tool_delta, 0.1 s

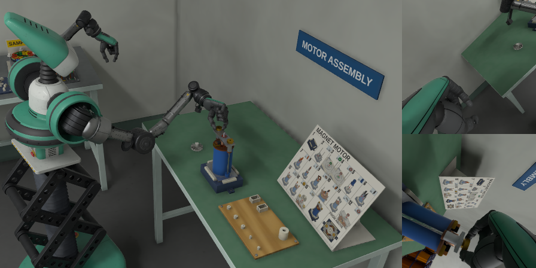R 106 931 1501, 0 32 -95, 100 1 0, 9, tips 15 30 124, 16 63 125, 7 45 63, -10 42 56, -22 42 51. L -401 822 1907, -1 100 0, -97 -1 -26, 8, tips 15 -31 124, 15 -63 126, 7 -44 74, -10 -40 66, -22 -39 59. Base. Camera 1161, 2 54 84, 100 -3 0

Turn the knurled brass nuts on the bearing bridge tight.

R501500499505500502491t506540479i508460477m500500500r500500501l500500500 L499500500500500500499t500500500i500501499m500500500r500500500l500500499 B500500500
